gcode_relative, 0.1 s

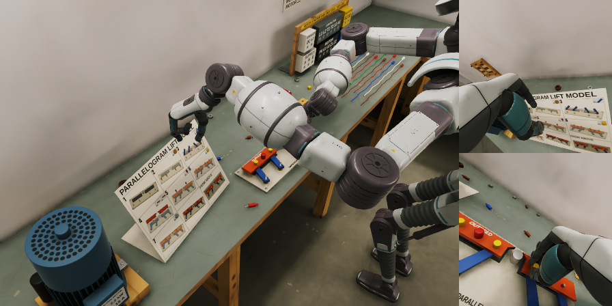R 585 231 67, 5 0 -100, 100 -3 5, 6, tips 21 43 153, 34 67 154, 9 72 154. L 662 738 344, 0 0 -100, -78 -63 0, 22, tips 21 -29 153, 22 -87 155, 9 -54 93. Base. Camera -4 1363 1085, 47 -58 -67, -78 -63 0

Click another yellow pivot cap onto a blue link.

T1 G91 G1 X0.2 Y-0.1 Z-0.7 A0.0 B0.0 C0.0 S0.0
T1 M100 (thumb) -1.0 -8.0 3.0
T1 M100 (index) 1.0 4.0 2.0
T1 M100 (middle) 0.0 4.0 2.0
T2 G91 G1 X0.0 Y0.0 Z0.0 A0.0 B0.0 C0.0 S22.0
